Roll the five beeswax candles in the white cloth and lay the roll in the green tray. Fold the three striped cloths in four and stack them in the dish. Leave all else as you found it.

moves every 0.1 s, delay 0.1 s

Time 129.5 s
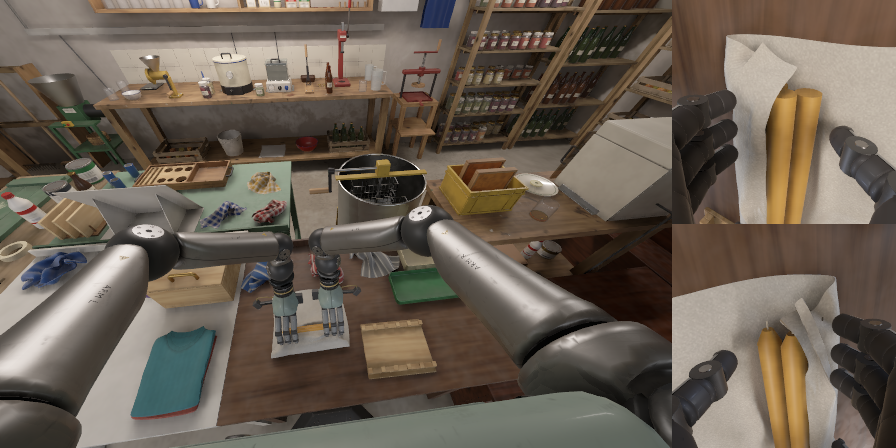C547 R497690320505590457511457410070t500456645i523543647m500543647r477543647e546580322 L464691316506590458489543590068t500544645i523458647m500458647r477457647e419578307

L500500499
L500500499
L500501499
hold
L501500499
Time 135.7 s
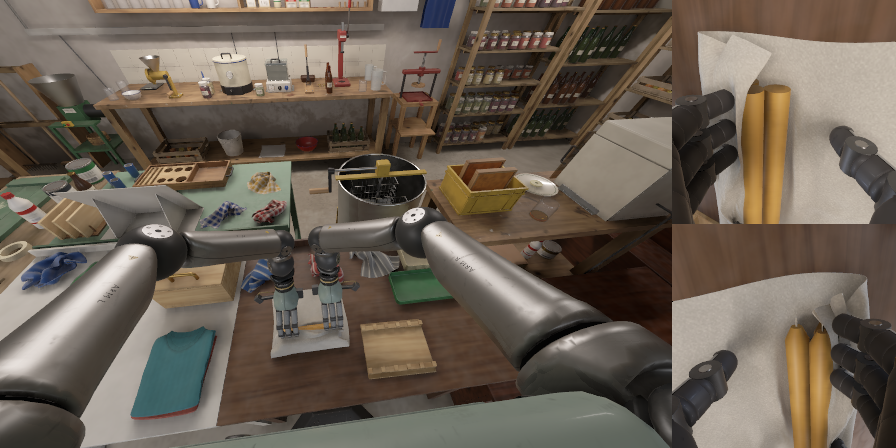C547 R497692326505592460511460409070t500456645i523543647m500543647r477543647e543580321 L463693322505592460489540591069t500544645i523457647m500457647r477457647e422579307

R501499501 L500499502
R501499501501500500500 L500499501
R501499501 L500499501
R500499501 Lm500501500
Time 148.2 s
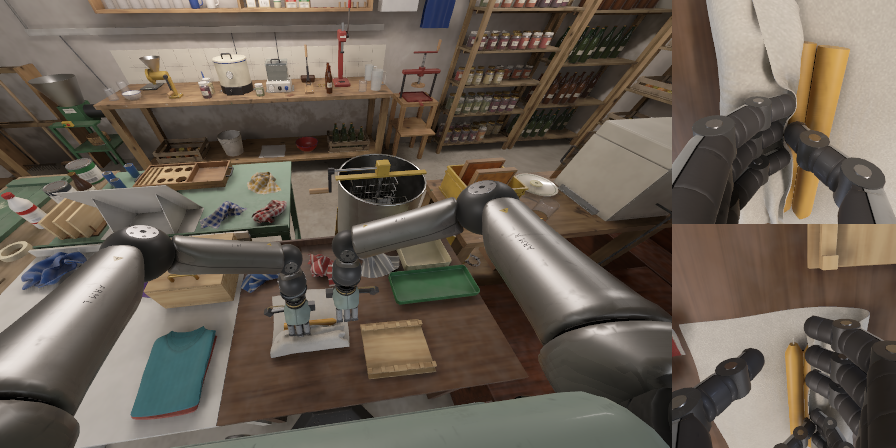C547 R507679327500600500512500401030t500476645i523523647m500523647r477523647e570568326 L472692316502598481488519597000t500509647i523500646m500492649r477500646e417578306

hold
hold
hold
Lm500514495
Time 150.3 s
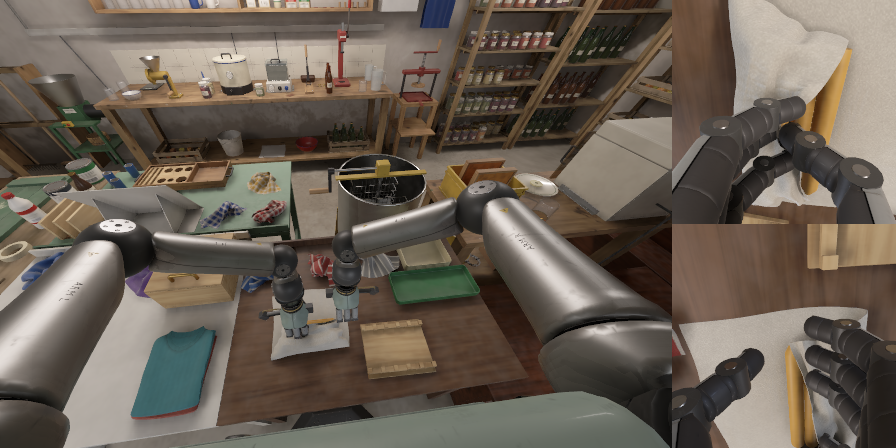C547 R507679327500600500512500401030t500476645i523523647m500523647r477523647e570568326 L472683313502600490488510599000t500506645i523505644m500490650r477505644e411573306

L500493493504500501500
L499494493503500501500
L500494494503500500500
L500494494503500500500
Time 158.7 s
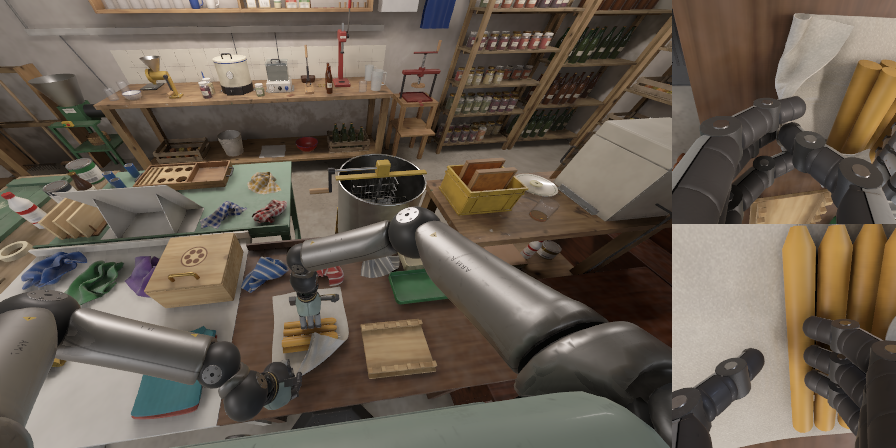C547 R479693326501600492512492401029t500476645i523522647m500522647r477522647e539580321 L470686281518595526483477596000t500505645i523505644m500490650r477505644e385588281

R501501500493500499500
R501501499492500499500
R501500499492500499500 L501499499
R501500499493500499500
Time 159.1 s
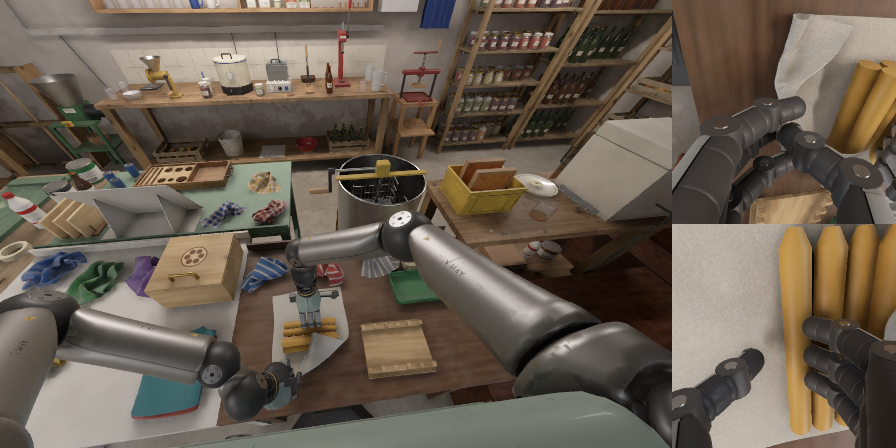C547 R479694326502598480512480403029t500476645i523522646m500522647r477522647e535582319 L470686281518595526483477596000t500505645i523505644m500490650r477505644e385588281

R502501499492500499500
R501501500492500499500
R501500500493500499500
R501500499493500499500
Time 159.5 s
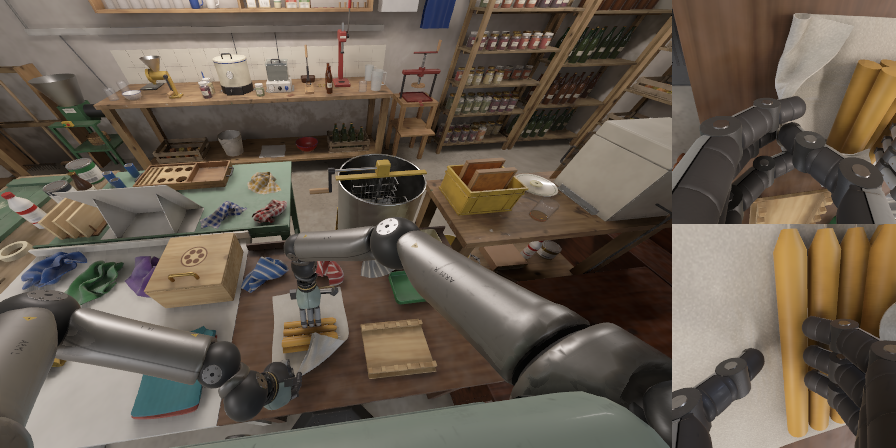C547 R479694325504595468511468406029t500476645i523522646m500522647r477522647e528584316 L470686281518595526483477596000t500505645i523505644m500490650r477505644e385588281

R501500499494500500500
R501500499496500500500
R501499499497499500500
hold
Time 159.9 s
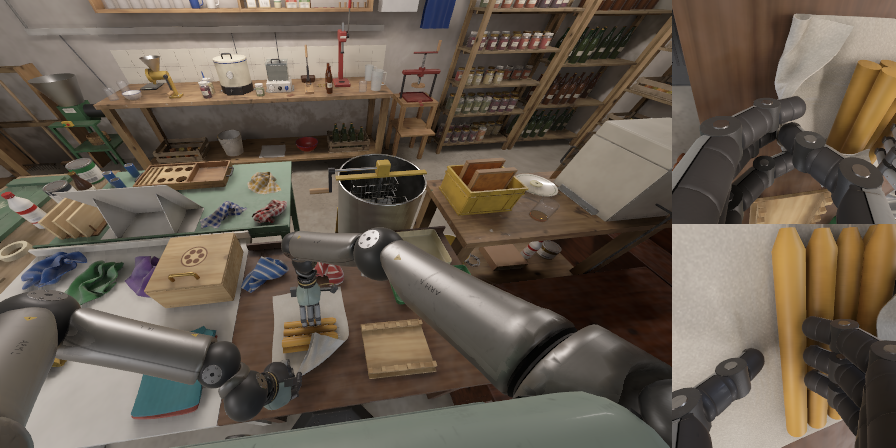C547 R479695325505592460511460409029t500476645i523522646m500522647r477522647e520586311 L470686281518595526483477596000t500505645i523505644m500490650r477505644e385588281

hold
hold
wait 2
R503499498
hold
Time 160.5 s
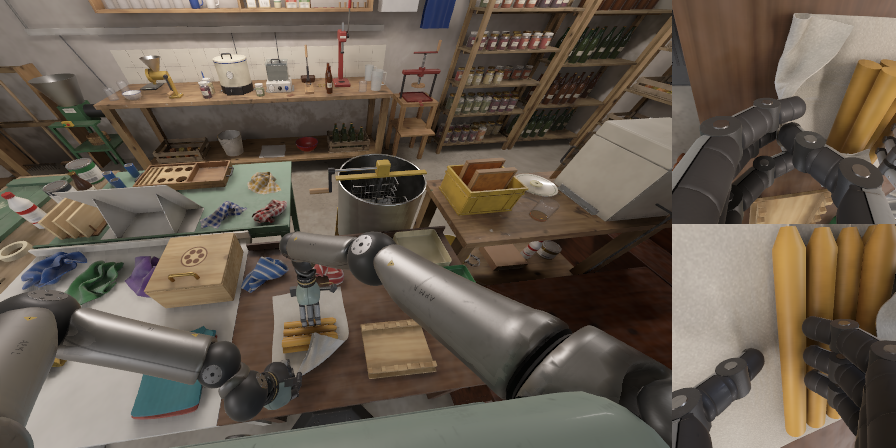C547 R479695325505591460512459409029t500476645i523522646m500522647r477522647e520586311 L470686281518595526483477596000t500505645i523505644m500490650r477505644e385588281

hold
hold
Rt500501500
R502499498499501500500t500504499i500498500m500498500r500498500
R502499497t500501500i500499500m500499500
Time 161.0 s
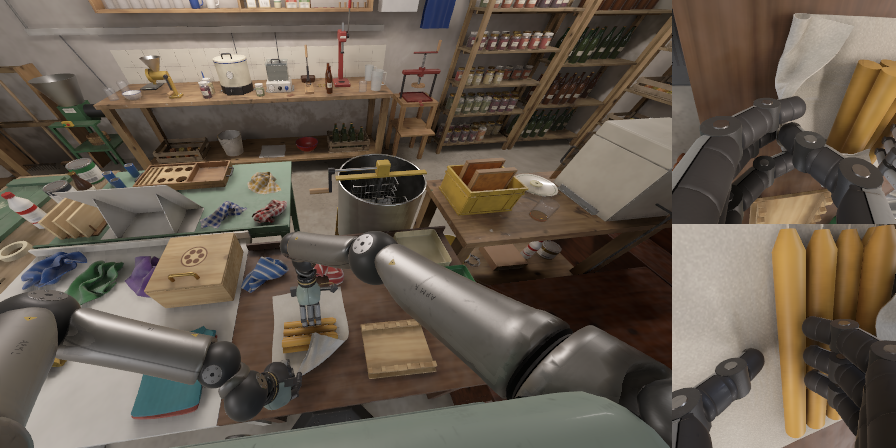C547 R480695325505591460512459409028t500476645i523522646m500522647r477522647e520586310 L470686281518595526483477596000t500505645i523505644m500490650r477505644e385588281

R501499497499500499500t500502500m500499500
Rt500506498i500497499m500497499r500497499e493499496
Rt500501500i500499500m500499500r500499500e502493504
Rt500504499i500498499m500497499r500498499e504491506
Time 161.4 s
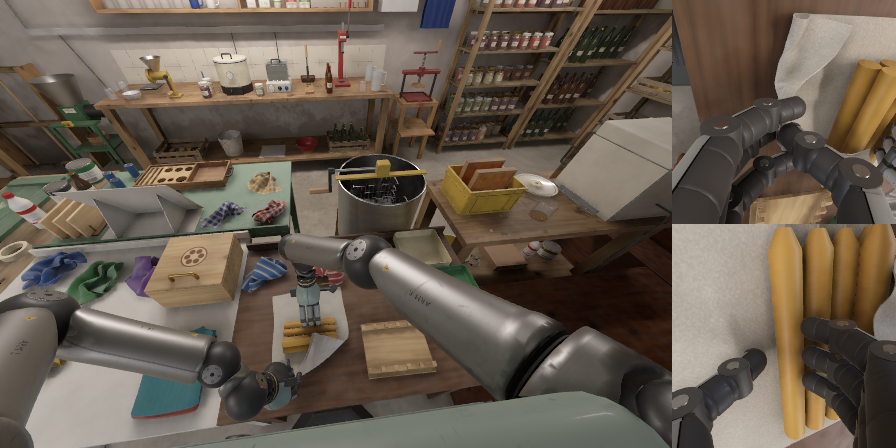C547 R479695325506591458511458410023t500480644i523520646m500520646r477520646e519585310 L470686281518595526483477596000t500505645i523505644m500490650r477505644e385588281

Rt500498501i500501500m500500501r500500501e503490505
R502499498499500500500t500501501i500498500m500498500r500498500
R502499497498500500500t500501500i500500501m500499500r500499500
R501500497497501500500t500499501i500501501m500499500
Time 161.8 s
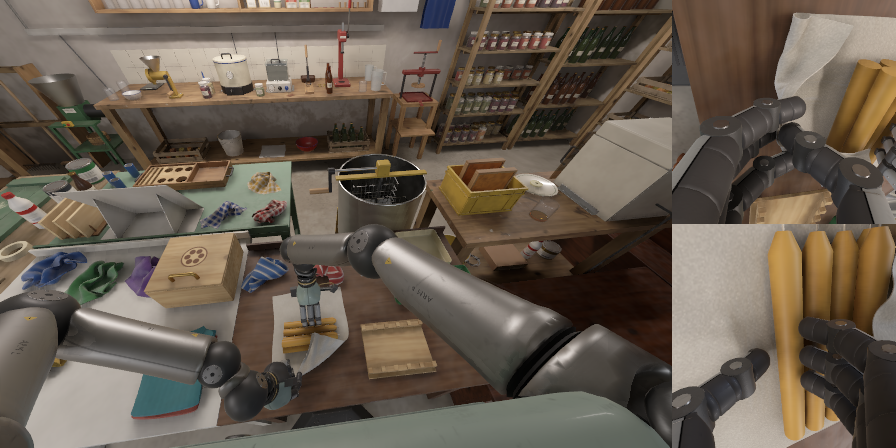C547 R480695324506590457511457410021t500480645i523519646m500519647r477519647e519583311 L470686281518595526483477596000t500505645i523505644m500490650r477505644e385588281

R501499498497501500500t500501500i500498500m500499500r500499500
R501499498498500500500t500503500i500499500m500499500r500499500e494503495
R502499498497499500500t500500501m500500501r500501500e494503494
Rt500499500i500499500m500500501r500500501e494504494
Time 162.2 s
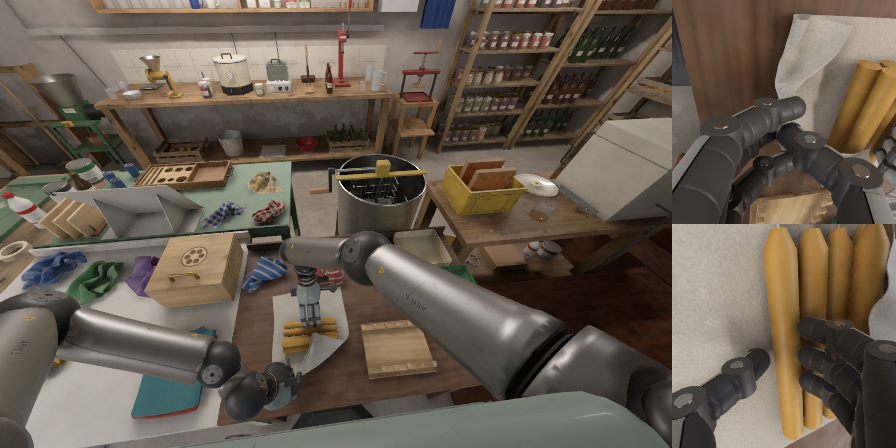C547 R480695324506588453510453412019t500482645i523518647m500518646r477518646e516584309 L470686281518595526483477596000t500505645i523505644m500490650r477505644e385588281

Rt500499500m500499500
Ri500499500r500499500
hold
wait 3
Rt500502500i500498500m500497500r500498500
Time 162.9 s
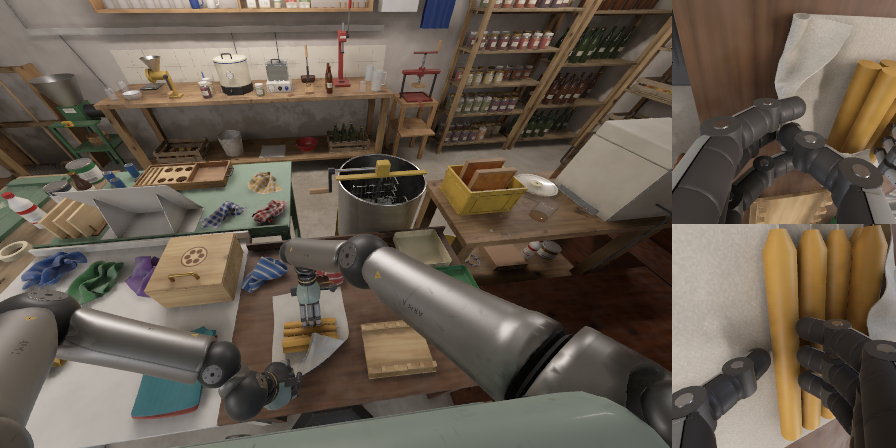C547 R480695324506588452511452413019t500481645i523517646m500517647r477517646e516585308 L470686281518595526483477596000t500505645i523505644m500490650r477505644e385588281

Rt500505500i500495500m500495500r500495500
Rm500495500
Rt500505500i500495500m500500499r500495500
Rt500501500i500499500m500499500r500499500
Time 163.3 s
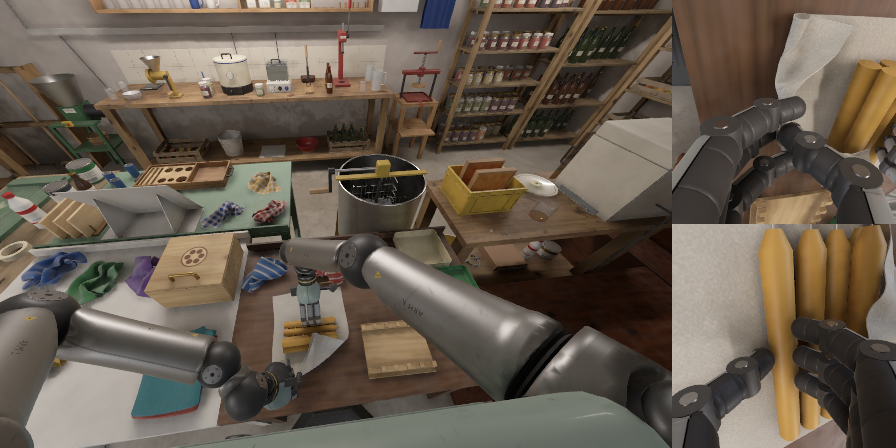C547 R480695324506588452510452413012t500484645i523514647m500514647r477514647e516585308 L470686281518595526483477596000t500505645i523505644m500490650r477505644e385588281

Rt500503498i500499499m500498499r500499499
Rt500505498i500498499m500496500r500498499
Rm500497499
Ri500497499m500497499r500496499
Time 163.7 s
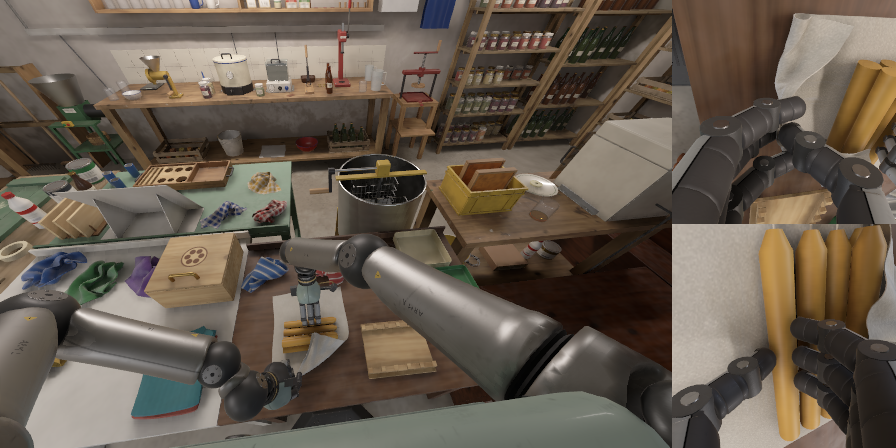C547 R480695324506588452510452413011t500485644i523514646m500513647r477514647e516585308 L470686281518595526483477596000t500505645i523505644m500490650r477505644e385588281

Rm500497499
hold
Rr500497499
hold
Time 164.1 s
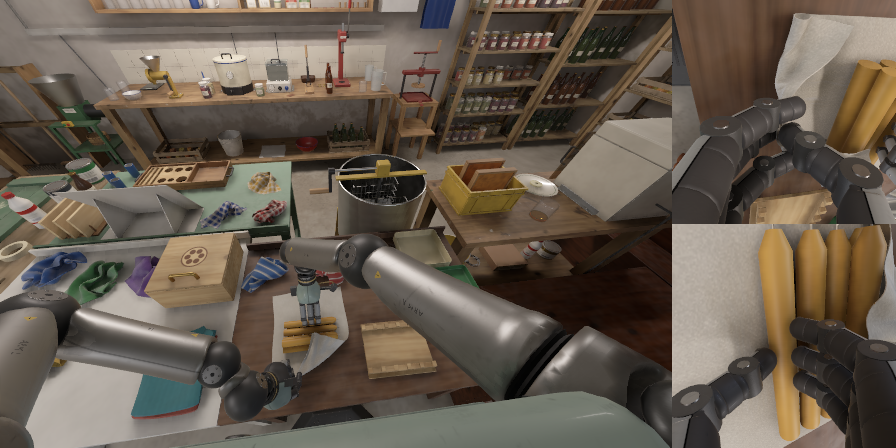C547 R480695324506588452511452413010t500485644i523513646m500513646r477513647e516585308 L470686281518595526483477596000t500505645i523505644m500490650r477505644e385588281

hold
R501499498
hold
R502498498
R502497498
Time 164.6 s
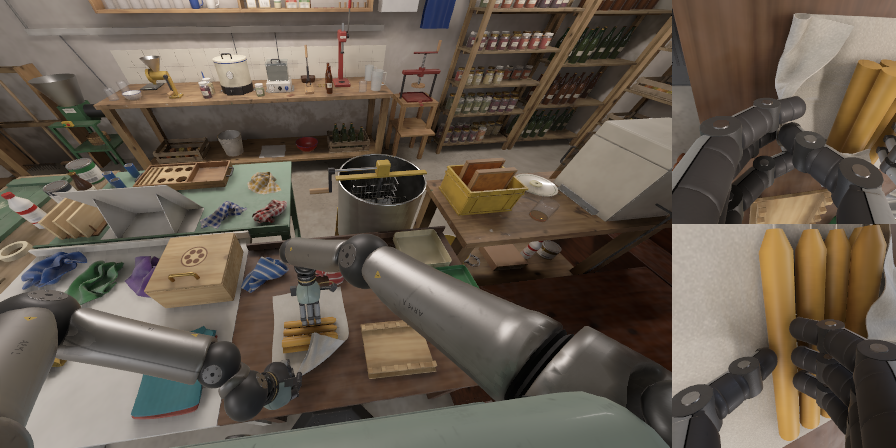C547 R480695324506588452511452413010t500486644i523513646m500513646r477513646e516585309 L470686281518595526483477596000t500505645i523505644m500490650r477505644e385588281

R502497497m500497499
R501497497t500503499
R501497498i500499500
R502496498t500503499i500499500r500499500
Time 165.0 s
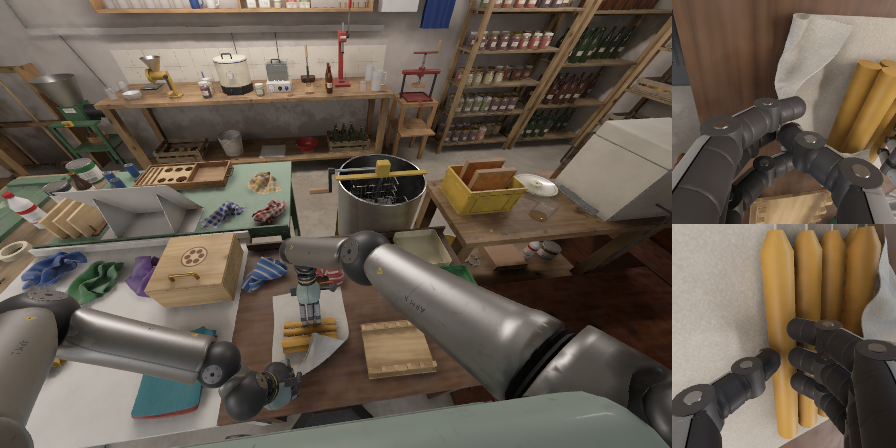C547 R480694324506588452511452413004t500489643i523511646m500510646r477511646e516584309 L470686281518595526483477596000t500505645i523505644m500490650r477505644e385588281

R502496498t500503499i500498500m500498500r500498500
Rt500499502i500499501m500499501r500499501
Rt500501502i500497501m500497501r500497501
R502498499i500497501m500497501r500497501
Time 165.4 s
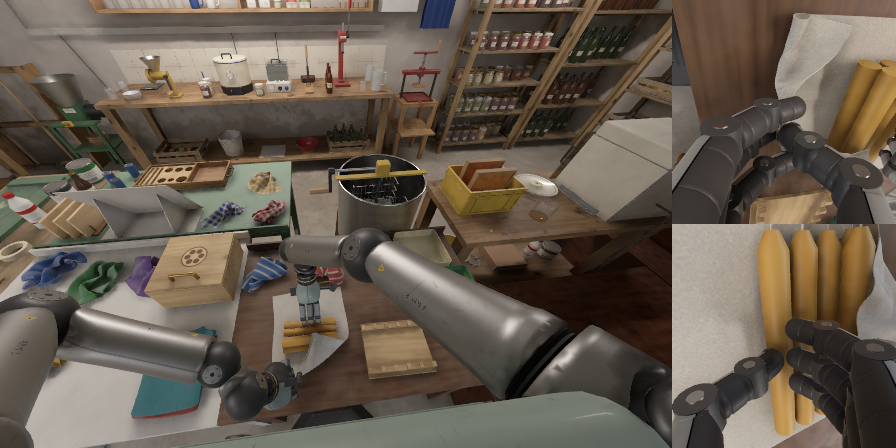C547 R480693323506588452511452413002t500490644i523510646m500509646r477510646e517583310 L470686281518595526483477596000t500505645i523505644m500490650r477505644e385588281

Rt500503501i500495500m500496500r500495500
Rt500501500i500499500m500499500r500499500
Rt500504498i500498499m500497499r500498499
Rt500507497i500497499m500496499r500497499
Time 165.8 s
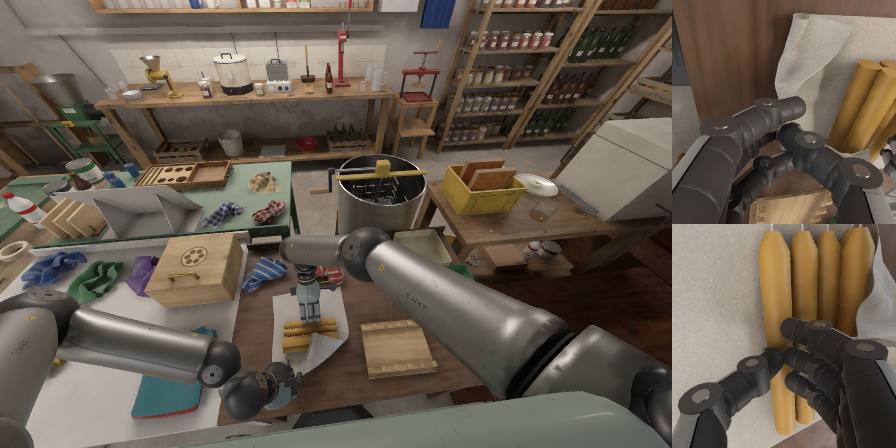C547 R480693324506588452511452413000t500491645i523507647m500507647r477506647e517583310 L470686281518595526483477596000t500505645i523505644m500490650r477505644e385588281

R501498498t500504498i500499499m500498499r500499499
R501497498t500495500i500506500m500505500r500507500
R501496498t500487501i500514501m500509499r500514501
R501495497t500486501i500514501m500509499r500515501
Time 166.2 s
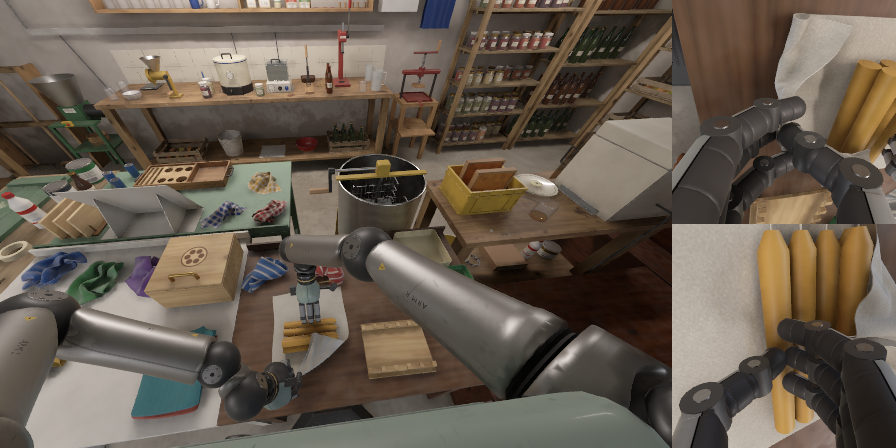C547 R479693324506588452511452413000t500491644i523507646m500509647r477507646e517582311 L470686281518595526483477596000t500505645i523505644m500490650r477505644e385588281

R501494496m500510500
R501493496r500505500
R501493496
R501493496499500500500
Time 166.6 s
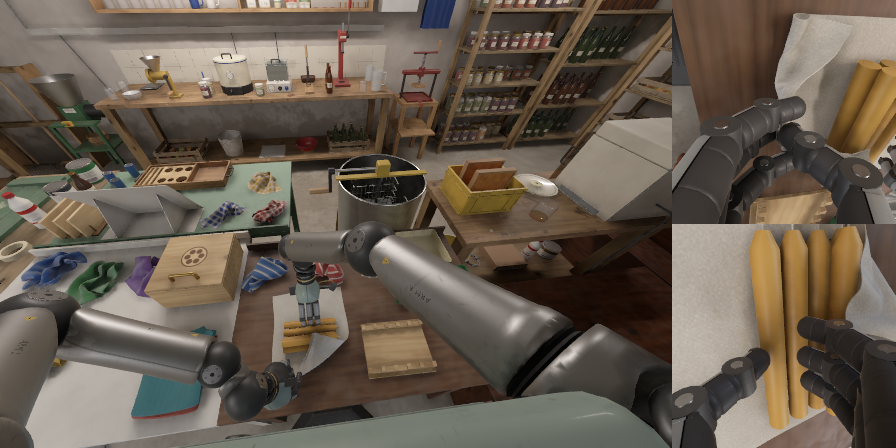C547 R479690323506588452511452413022t500479645i523519647m500519646r477520647e519580313 L470686281518595526483477596000t500505645i523505644m500490650r477505644e385588281

R501495494498500500500
R500496493498500500500
R501497492497500500500
R501498492497500500500
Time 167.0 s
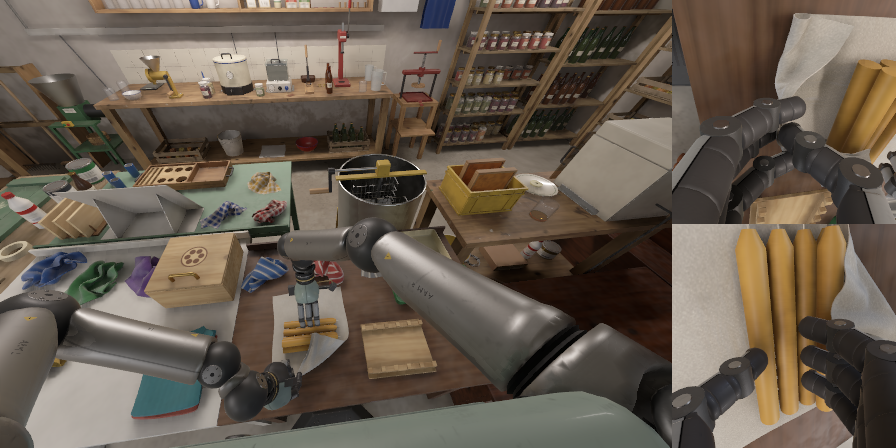C547 R479689321506586450511449414024t500479645i523520647m500520647r477520647e519579313 L470686281518595526483477596000t500505645i523505644m500490650r477505644e385588281

R501499493497500500500
R502499493497500500500
R502500493497500500500
R501499493497500500500
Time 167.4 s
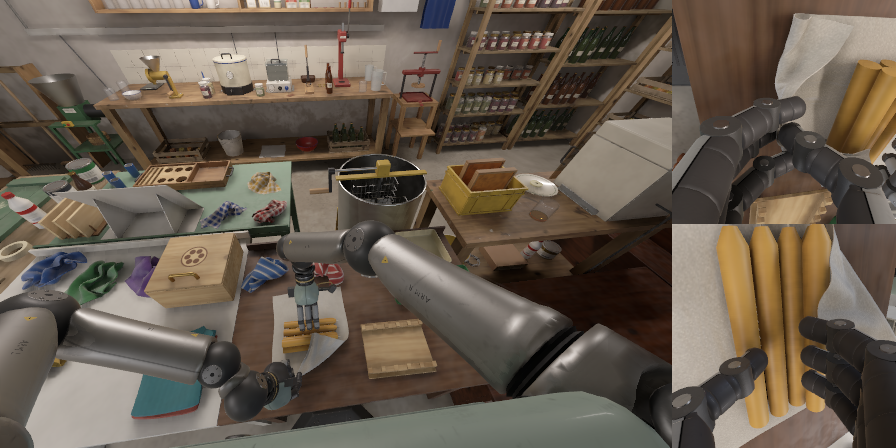C547 R479688318507584446510445417024t500479645i523520647m500520647r477520647e518580312 L470686281518595526483477596000t500505645i523505644m500490650r477505644e385588281

R501499494498500500500
R502499496499500500500
R502499497499500500500
hold
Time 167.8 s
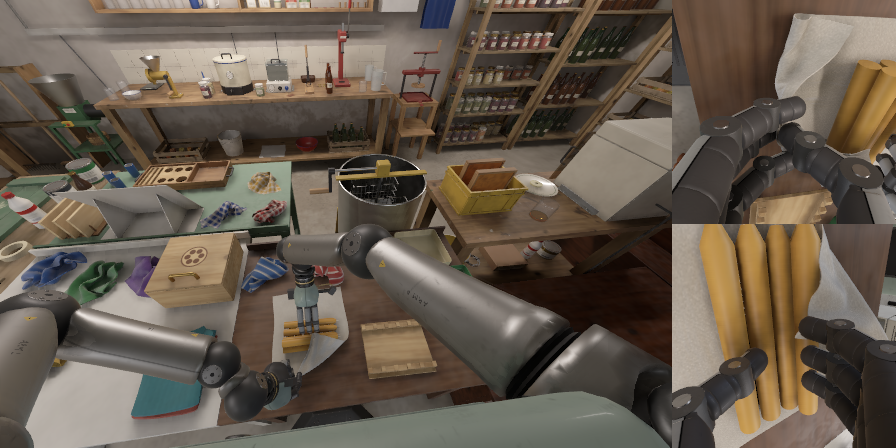C547 R479689316507582443510443419024t500479645i523520647m500520647r477520647e517581311 L470686281518595526483477596000t500505645i523505644m500490650r477505644e385588281

hold
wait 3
R502500498
R502501498
R501502499
